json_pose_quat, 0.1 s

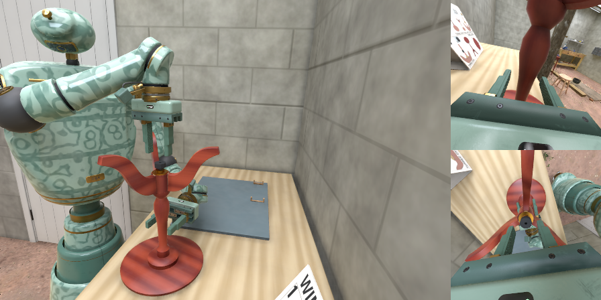R 498 47 342, 0 1 -100, -92 -39 -1, 46. L 499 42 124, 37 -93 0, -93 -37 1, 60. Base. Camera 993 -247 505, -65 71 -27, 73 69 4
{"right": {"position": [0.498, 0.047, 0.342], "rotation": [0.005, -0.833, 0.553, 0.000], "gripper": 0.046}, "left": {"position": [0.499, 0.042, 0.124], "rotation": [0.398, 0.588, -0.394, 0.584], "gripper": 0.060}, "base": [0.000, 0.000, 0.000]}

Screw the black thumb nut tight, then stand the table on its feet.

{"right": {"position": [0.498, 0.047, 0.339]}}
